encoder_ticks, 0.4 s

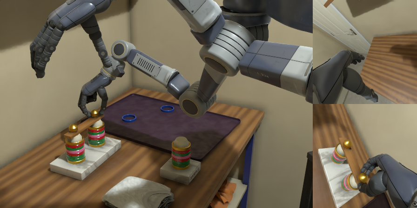R joints 76 40 -25 72 42 -82 -42, 410 -598 156, -1 0 -100, 99 -11 -1, 28, tips 15 25 124, 24 69 125, 6 68 125, -10 41 63, -22 40 58. L joints -66 95 44 75 -77 -98 -5, 512 -39 509, 0 0 -100, -100 0 0, 96, tips 15 12 123, 21 -106 124, 4 -106 125, -13 -107 122, -28 -104 102. Torso joints 710. Base. Camera 571 643 721, -27 -88 -40, -95 30 -1
2914,2508,1758,2871,2521,1117,1572,28,15,25,124,24,69,125,6,68,125,-10,41,63,-22,40,58,1303,3127,2554,2898,1175,929,1986,96,15,12,123,21,-106,124,4,-106,125,-13,-107,122,-28,-104,102,710,0,0,2048

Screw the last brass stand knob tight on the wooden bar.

2889,2647,1751,2635,2699,992,1181,19,15,30,124,24,65,125,6,63,125,-10,40,66,-21,39,60,1303,3127,2554,2901,1175,928,1983,96,15,12,123,21,-106,124,4,-106,125,-13,-107,122,-28,-104,102,710,0,0,2048
